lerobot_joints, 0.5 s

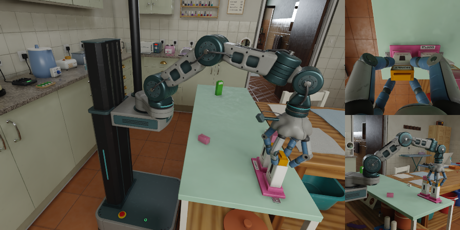R joints 52 -32 44 64 0 72 -67, 625 -299 139, 0 0 -100, 68 73 0, 56, tips 0 -37 157, 37 0 157, 0 38 157, -38 0 157. Torso joints 580. Base. Camera 363 -879 534, -17 88 -44, 98 21 3
{"j1.pos": 51.7, "j2.pos": -31.7, "j3.pos": 44.0, "j4.pos": 64.0, "j5.pos": 0.2, "j6.pos": 71.9, "j7.pos": -67.2, "grip.pos": 35, "thumb_x.pos": 0.0, "thumb_y.pos": -36.8, "thumb_z.pos": 156.8, "index_x.pos": 36.9, "index_y.pos": 0.0, "index_z.pos": 157.4, "middle_x.pos": 0.0, "middle_y.pos": 37.7, "middle_z.pos": 156.9, "ring_x.pos": -38.0, "ring_y.pos": 0.0, "ring_z.pos": 157.0, "t1.pos": 580.1, "forward.pos": 0.0, "left.pos": 0.0, "turn_left.pos": 0.0}

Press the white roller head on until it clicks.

{"j1.pos": 49.8, "j2.pos": -29.7, "j3.pos": 41.6, "j4.pos": 60.6, "j5.pos": 0.4, "j6.pos": 77.7, "j7.pos": -67.5, "grip.pos": 37, "thumb_x.pos": 0.0, "thumb_y.pos": -38.8, "thumb_z.pos": 156.8, "index_x.pos": 38.5, "index_y.pos": 0.0, "index_z.pos": 157.3, "middle_x.pos": 0.0, "middle_y.pos": 39.2, "middle_z.pos": 156.9, "ring_x.pos": -38.5, "ring_y.pos": 0.0, "ring_z.pos": 156.9, "t1.pos": 580.2, "forward.pos": 0.0, "left.pos": 0.0, "turn_left.pos": 0.0}
